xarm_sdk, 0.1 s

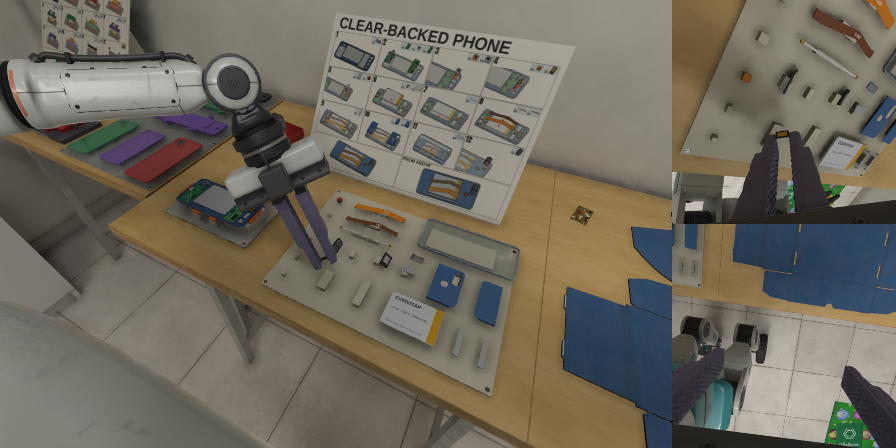R 279 -304 1199, 0 0 -100, 0 -100 0, 128. L 402 199 900, -9 -50 -86, 61 -71 35, 13. Base. Head 28 46. Camera 141 38 1286, 61 33 -72, 47 -88 0
right.set_servo_cartesian([279.1, -304.4, 1199.2, 179.9, 0.0, 0.0])
right.set_gripper_position(850)
left.set_servo_cartesian([402.3, 199.0, 899.7, 157.8, 21.5, 31.9])
left.set_gripper_position(89)
base.move(0.0, 0.0, 0.0)
head.move(28.0, 45.9)

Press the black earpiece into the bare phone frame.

right.set_servo_cartesian([279.2, -304.4, 1199.2, 180.0, 0.0, 0.0])
left.set_servo_cartesian([397.1, 176.5, 900.2, 158.6, 13.5, 27.6])
left.set_gripper_position(71)
base.move(0.1, 0.0, 0.0)
